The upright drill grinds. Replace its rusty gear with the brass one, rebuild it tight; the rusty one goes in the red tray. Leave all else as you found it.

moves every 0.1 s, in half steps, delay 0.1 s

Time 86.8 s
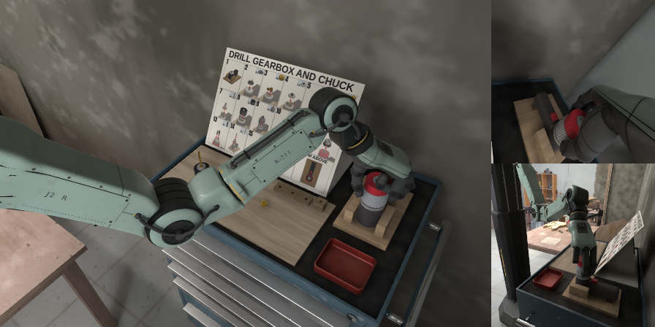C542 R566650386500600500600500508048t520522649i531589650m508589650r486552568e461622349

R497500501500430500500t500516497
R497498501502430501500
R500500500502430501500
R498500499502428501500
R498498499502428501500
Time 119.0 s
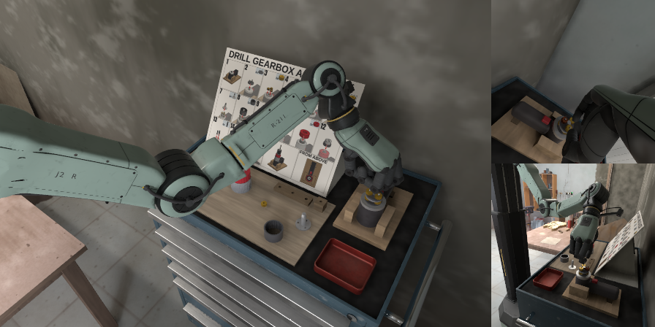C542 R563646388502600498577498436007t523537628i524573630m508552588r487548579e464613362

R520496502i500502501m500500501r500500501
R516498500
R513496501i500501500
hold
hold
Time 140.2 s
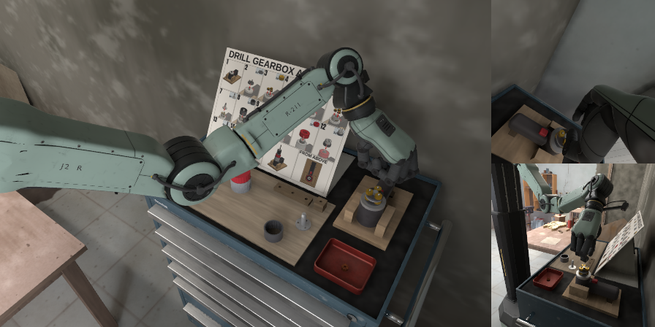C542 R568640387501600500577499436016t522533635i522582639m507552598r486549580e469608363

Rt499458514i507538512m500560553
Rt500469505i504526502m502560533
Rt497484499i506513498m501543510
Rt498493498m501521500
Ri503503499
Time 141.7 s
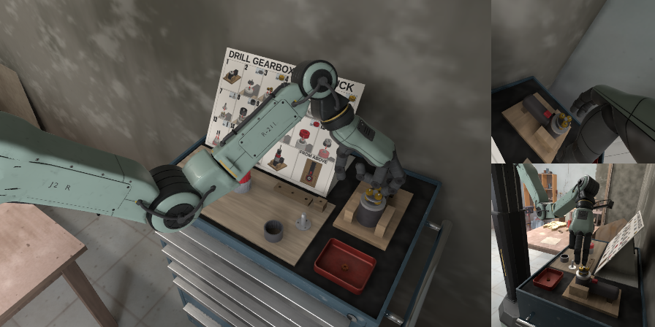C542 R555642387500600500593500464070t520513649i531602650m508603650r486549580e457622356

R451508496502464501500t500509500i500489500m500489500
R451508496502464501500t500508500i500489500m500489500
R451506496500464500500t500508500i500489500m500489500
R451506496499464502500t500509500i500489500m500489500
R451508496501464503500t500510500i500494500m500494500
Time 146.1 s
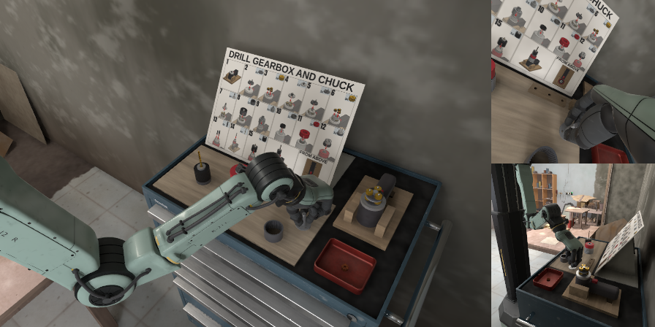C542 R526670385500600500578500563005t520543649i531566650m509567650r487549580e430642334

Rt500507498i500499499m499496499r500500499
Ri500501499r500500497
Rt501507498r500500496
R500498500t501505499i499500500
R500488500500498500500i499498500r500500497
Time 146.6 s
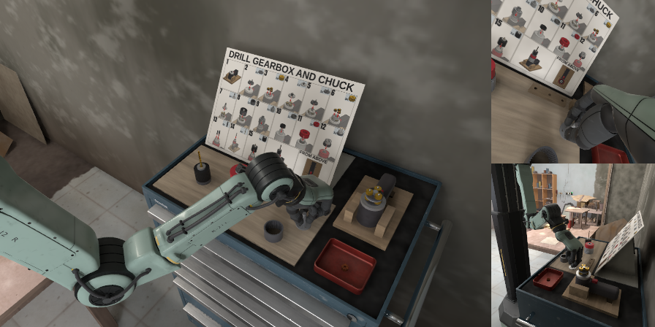C542 R526670385500600500578500563002t520546649i531566650m508567650r487549576e430642334

R500474500i499498499r500501497
R503452499500498500500
R509434501500498500500
R535428500500496500500
R564428502500494500500
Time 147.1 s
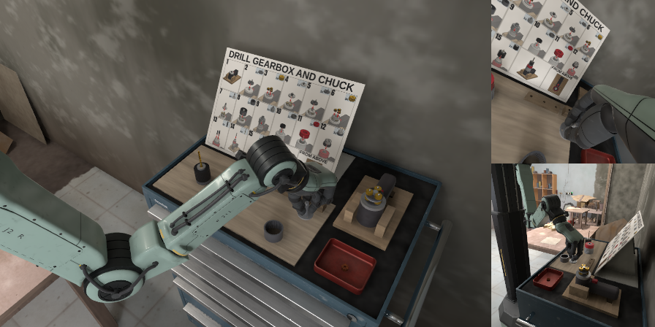C542 R530656385501600500576499565002t520546649i531566650m508566650r487550573e438639337

R585434502501494503500
R594442503499496502500
R594444503500496500500
R590444503501496498500
R576450502501496498500
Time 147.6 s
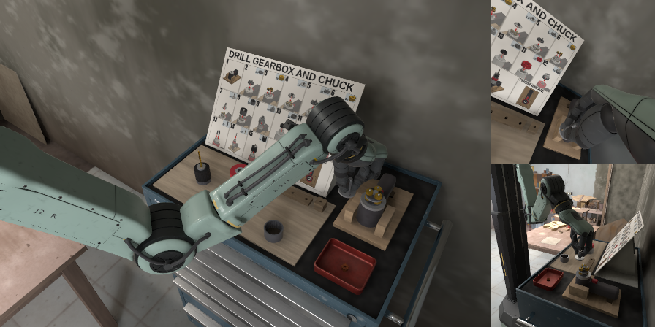C542 R554640385499600500573501569002t520546649i531566650m508566650r487550573e463623341

R564460502
R544474501501498498500t499504499
R525486501
R511494502
R504496500499500497500
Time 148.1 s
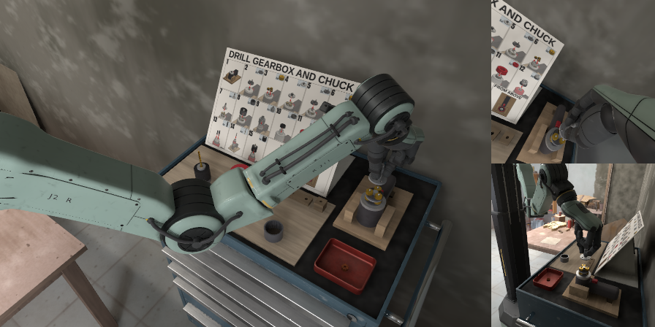C542 R565633386499600500571501570002t520546649i531566650m508566650r487550573e473613342

R500498500
hold
hold
hold
hold
R498508499500498500500
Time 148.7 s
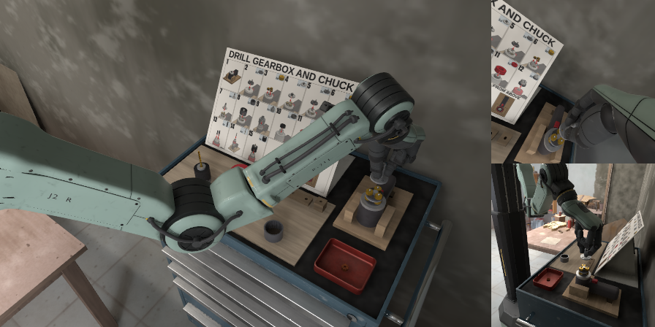C542 R565633386500600500571500570002t520546649i531566650m508566650r487550573e473614342

R499518497500494500500
R499528497500490500500
R499534497500490500500
R498530499500494500500
R498520499
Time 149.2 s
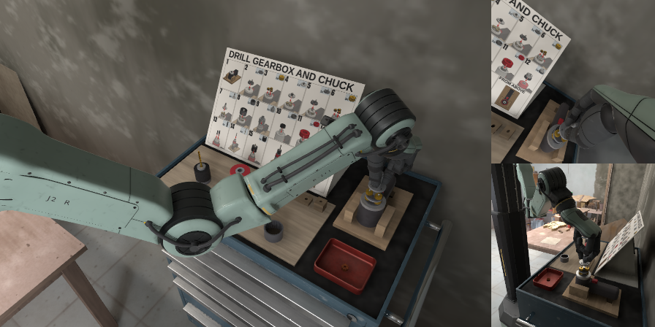C542 R565640385500600500566500575002t520546649i531566650m508566650r487550573e472615341

R500512500
R499506502
R499504502
R500504500
R500504500
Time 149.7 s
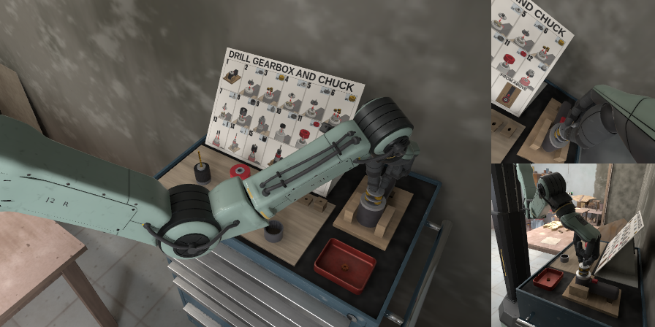C542 R565643385500600500566500575002t520546649i531566650m508566650r487550573e471616341

hold
hold
R498500499
hold
R500500500
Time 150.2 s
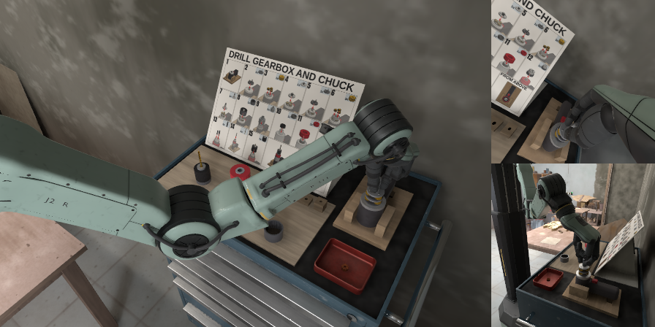C542 R565643385500600500566500575002t520546649i531566650m508566650r487550573e471616340

hold
hold
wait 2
Rt499502499i500499500m500498499
Rt500501500i500499500m500499500
Rt500499500i500501500m500501500
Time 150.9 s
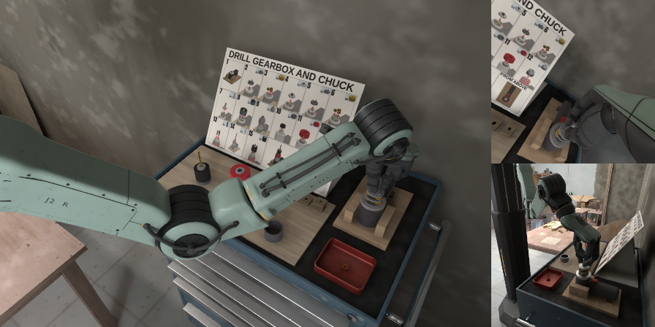C542 R565643385500600500566500575002t520545649i531566650m508566650r487550573e471616340

hold
Rt500499500i500502500m500502500
Rt500499500i500502500m500502500
Rt500494500i500506500m500506500
Rt500492500i500509500m500509500r500499503
Rt500491499i500510500m500510499r500499505
Ri500506500r500499505
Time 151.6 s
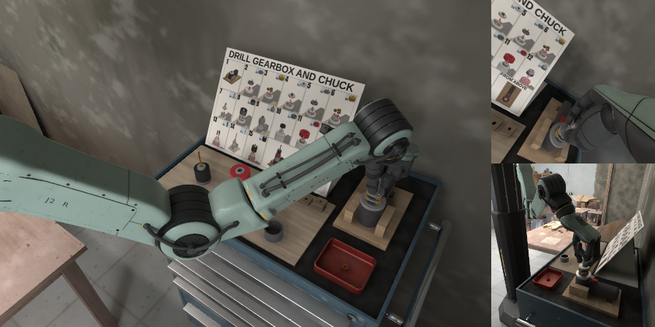C542 R565643385500600500566500575018t520538649i531575650m508575650r487549575e471616340

Rt500497500m500503500
Rr500500502
hold
hold
R500490500500498500500
R500476500
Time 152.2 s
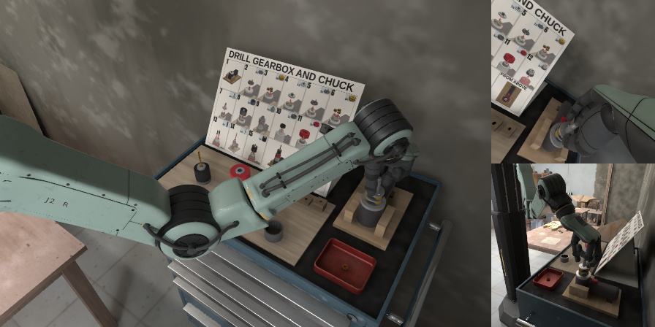C542 R565643385500600500566500575026t520534649i531579650m508579650r487548580e471616340

R496454500
R487446499500498500500t500498500i500501501m501501500
R458468496500496500500t500495500i500505501m501504500
R426500491500496500500t500492500i500508500m500508500
R411530488500496500500t500490500i500510500m500510500
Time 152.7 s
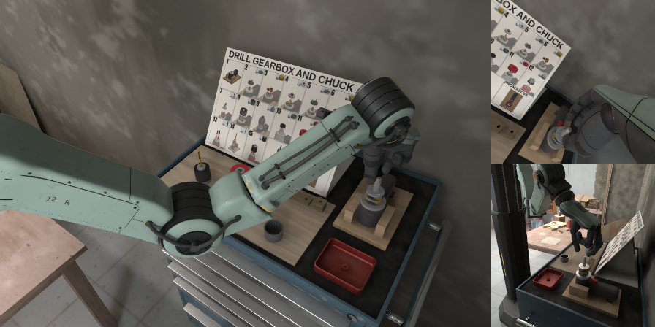C542 R559634384501600500564500577032t520531649i531582651m508582650r487548580e468619340

R410548490501496503500t500489500i500511500m500511500
R411556488501496503500t500491500i500508500m500508500
R413556490499496502500
R413556490499496502500
R411556488501496503500
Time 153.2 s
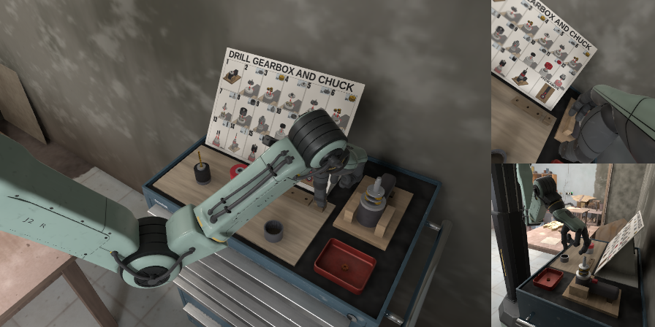C542 R535646381501600500562499579058t519518649i531594650m508595650r487548580e446635335

R411556488501496503500
R417552490499496502500
R428544492499496502500
R443536494
R463526496499498502500
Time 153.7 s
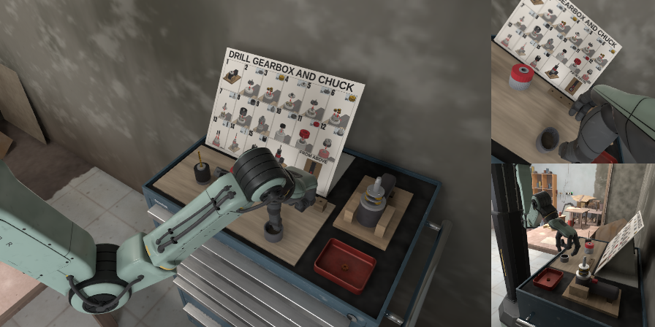C542 R513660378501600500559499581058t519517649i531594650m508595650r487548580e424644330

R478516498
R489506498
R496502500
R498502499
hold
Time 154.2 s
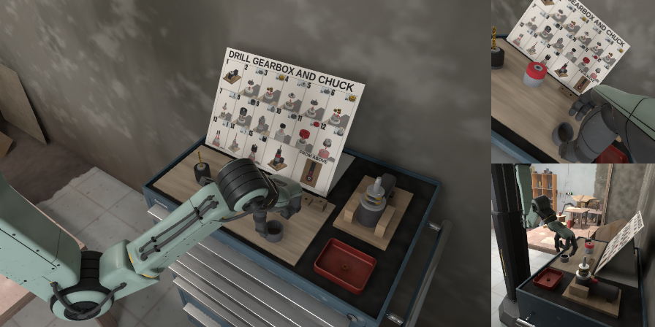C542 R508663378500600500558500581058t519517649i531594650m508595650r487548580e421645329

hold
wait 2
R500508500
R500516500
R498526499
R499532497
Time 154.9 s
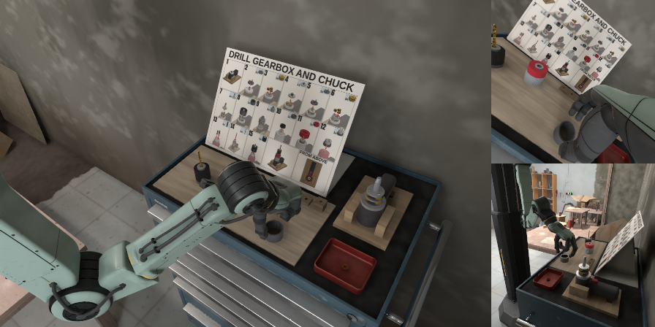C542 R508665378500600500558500581058t519517649i531594650m508595650r487548580e419645329

R499528497
R500518500
R499508502
hold
R500500500
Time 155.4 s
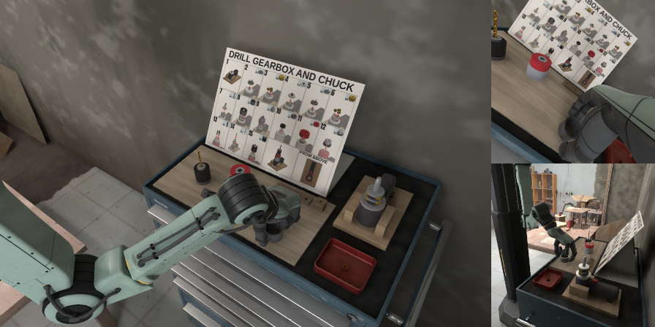C542 R508671378500600500558500581058t519517649i531595650m508595650r487548580e417645329

Rt500504500i500498500m500498500
Rt500507500i500494500m500494500
Rt500510500i500491500m500491500
Rt500505500i500494500
Rt500504500i500494500m500494500
Rt500505499i500496499m500497499
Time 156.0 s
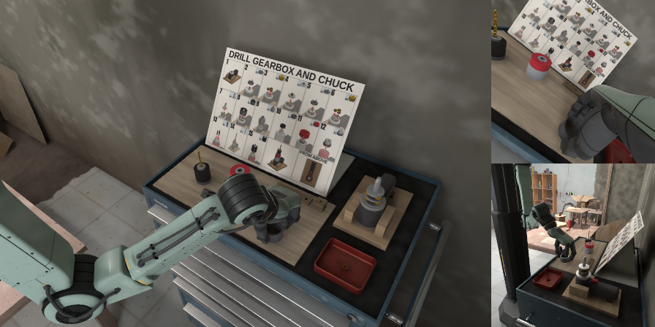C542 R508671378500600500558500581042t520525649i531586650m508587650r487548580e417645329

Rt501519496i499491498m500491497r500500497
Rt503531491i498486497m499486495r500500496
R500500500t503532490i498485496m499485495
Ri498484496m499484495r500500497
Rt502523494i499487497m500487496r500500497
Rt501518496i499489498m500489497r500500497
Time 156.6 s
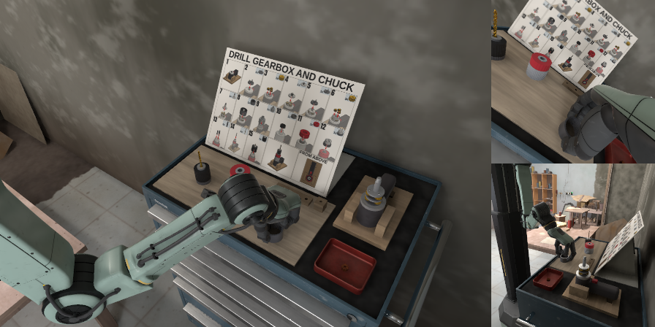C542 R508671378500600500558500581038t520528648i531585650m507586650r487549575e417645328

Rt501517496i499490498m501490497r500501497
R500498500t500515497i498492499m500491498r500501497
R500490500t500514497m500492498r500501497
R502476501i499493499r500501497
R509460501t501513497r500501497
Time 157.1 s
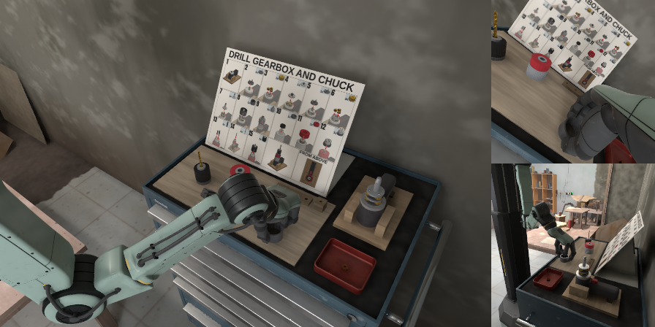C542 R508669378500600500558500581039t519527649i531584650m508586650r487550570e418645329

R522446502t501512498m500493498r500501498
R550442507t501514497r500501499
R573444511t501516497i498492498m500492497
R584444511t501518496m500491497
R584442511
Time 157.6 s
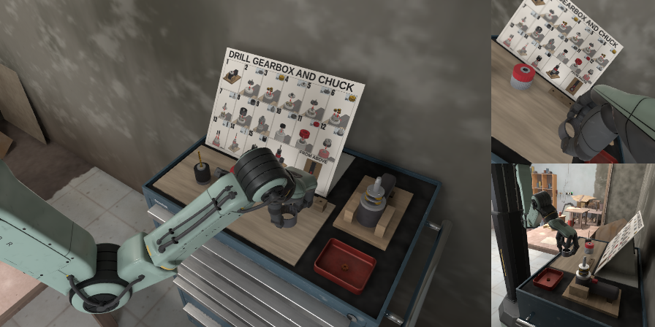C542 R520655379500600500558500581039t519527649i531584650m508585650r487551568e437639333

R584442511t502519496i499491498
R584442511t502520495m500490497
R584440511
R584442511
R584442511501500498500
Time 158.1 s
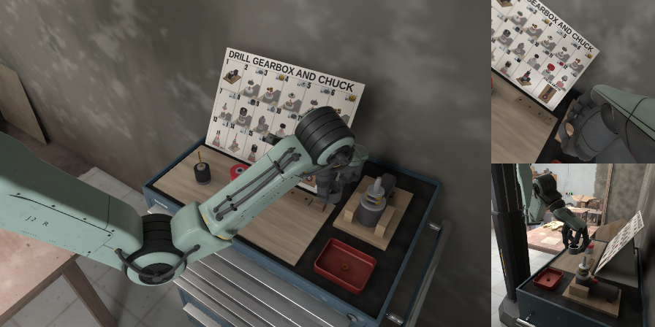C542 R544639383499600500558501581038t520527649i531584650m508585650r487551568e462624338

R582446512
R580472511
R571504510
R543536507
R513554501
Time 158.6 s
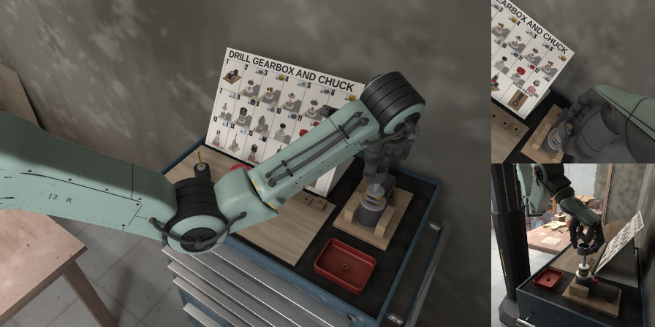C542 R565632386499600500558501581038t520527649i531584650m508585650r487551568e476610341

R498548499
R497528501
R497512501
R498506499
R500502500
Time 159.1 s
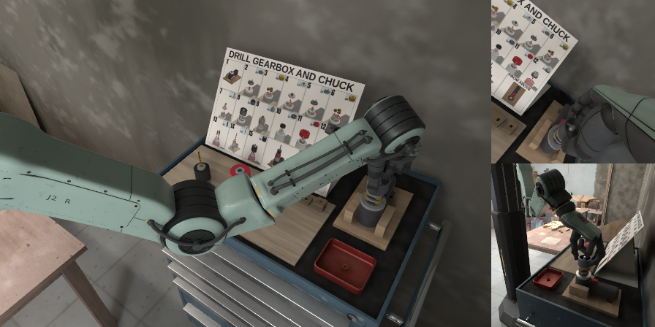C542 R566641386500600500558500581038t520527649i531584650m508585650r487551568e473613340

hold
hold
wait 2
R500502500
R497504501
R497504501
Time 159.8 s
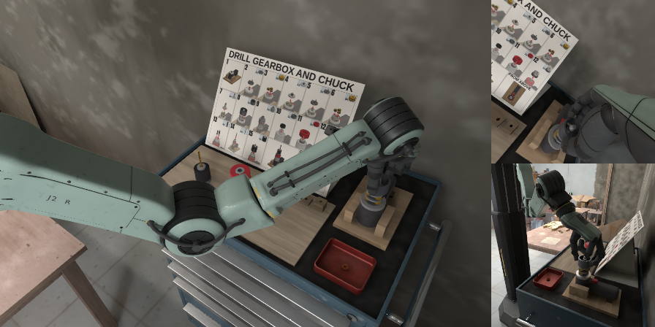C542 R566642386500600500558500581038t520527649i531584650m508585650r487551568e473614340

R497504501
R500506500
R500508500
R500508500
R500508500
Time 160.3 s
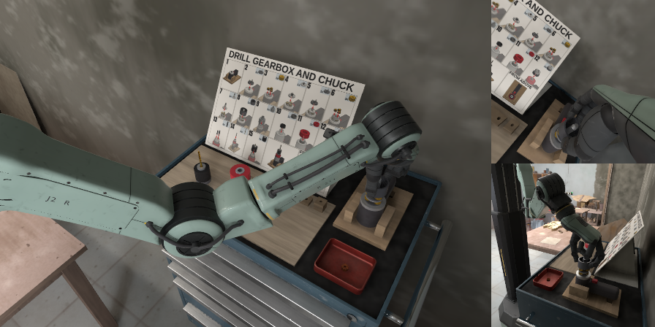C542 R565644386500600500558500581038t520527649i531584650m508585650r487551568e472614340

R500508500
R497508501
R499508502
R500506500t501519495i498490497
R500506500
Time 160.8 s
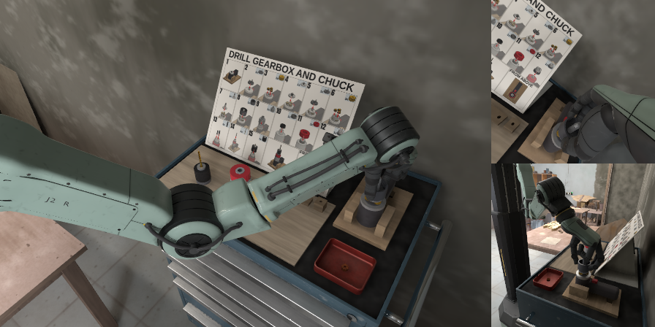C542 R565646386500600500558500581038t520527649i531584650m508585650r487551568e472615340

R500508500
R500508500t501522495i499489498m500489497
R500506500t501525494i499488497m500488496
R500508500t501526493i498487497
R500508500t502525494
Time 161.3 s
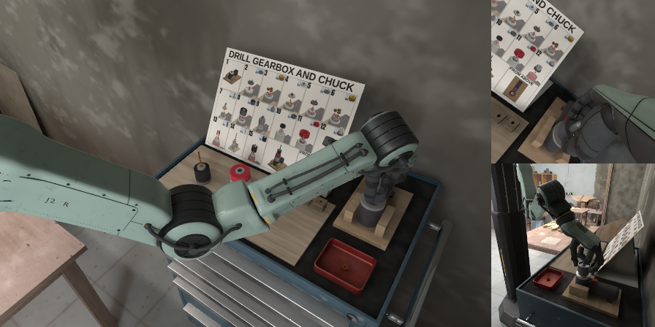C542 R566648386500600500558500581038t519527648i531584650m508585650r487551568e472615340

R500508500t502524494i498488497
R500508500
R499508502
R499506502t502523495i498489498
R500504500
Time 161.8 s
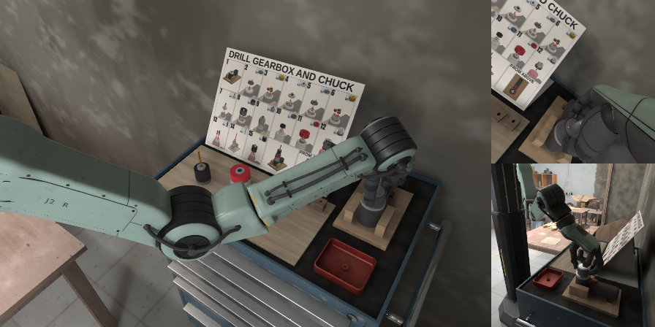C542 R566651386500600500558500581038t519527648i531584650m508585650r487551568e471616340

hold
Rt502522495m500489497
Rt502520495i499490497m500490497
hold
Rt501510498i499495499m500495499
Rt499500500i500500501m500499500
Rt500499500i500501500m500501500
hold
Rt500500499i499501500m500501500
Rt500499500i499501500m500501500
Rt500496500i499505500m500505500r500500501
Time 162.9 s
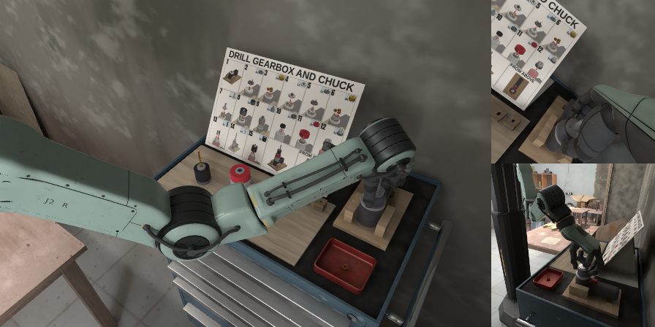C542 R566651386500600500558500581043t519525648i530586650m508587650r487551568e471616340

Rt500492500i500510499m500509499r500498506
Ri501509500m500507500r500497508
Rt500496500i501505500r500498508
Rr500499506
Rt501500500i500499500r500500504
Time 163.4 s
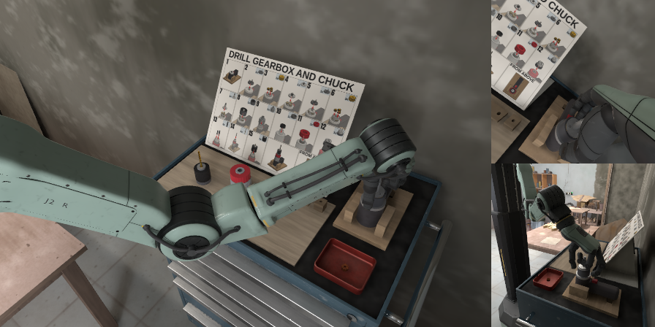C542 R566651386500600500558500581059t519517648i531596650m508595650r487548577e471616340

Rm500499500
hold
hold
R500488500500498500500
R500474500500494500500
R500454500500488500500
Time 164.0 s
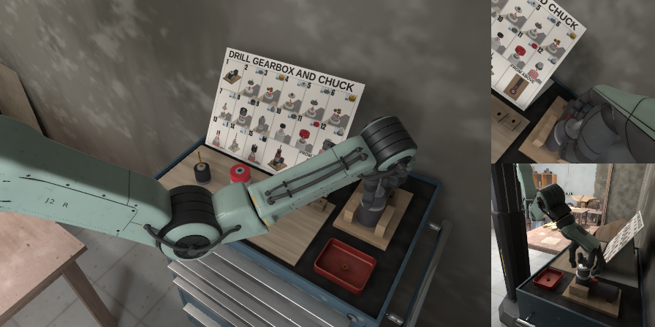C542 R566648386500600500557500582058t520517648i531595650m508595650r487548579e472615340

R495440501500482500500t500498500i500502500m500502500
R474440512500476500500t500495500i500505500m500505500
R447456522499470502500
R427486533499470502500
R412514541499472502500
